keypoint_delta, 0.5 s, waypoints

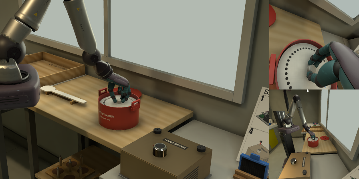R -50 632 1465, 3 100 1, 94 -3 33, 15, tips 15 29 124, 24 58 126, 6 60 125, -10 43 56, -22 42 51. Base. Camera 735, 1 37 93, 100 -2 0

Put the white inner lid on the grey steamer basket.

R500481502448501482552498518t500468499i500526500m500524500r500498508l501498505 B499501500
